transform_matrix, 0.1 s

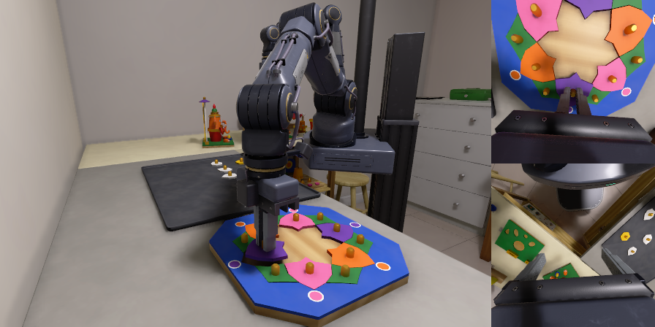R 342 -90 281, 0 0 -100, 0 100 0, 110. L 156 768 47, 0 0 -100, -75 66 0, 11. Base. Camera 56 1183 304, 29 -92 -27, -95 -30 -2
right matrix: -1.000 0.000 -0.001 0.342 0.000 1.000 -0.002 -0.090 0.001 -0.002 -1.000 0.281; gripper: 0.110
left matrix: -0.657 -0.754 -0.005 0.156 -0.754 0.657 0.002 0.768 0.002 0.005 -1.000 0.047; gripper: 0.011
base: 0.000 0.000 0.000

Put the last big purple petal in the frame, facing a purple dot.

right matrix: -1.000 0.000 0.000 0.342 0.000 1.000 -0.001 -0.091 0.000 -0.001 -1.000 0.281
left matrix: -0.657 -0.754 -0.005 0.156 -0.754 0.657 0.002 0.768 0.002 0.005 -1.000 0.045; gripper: 0.000
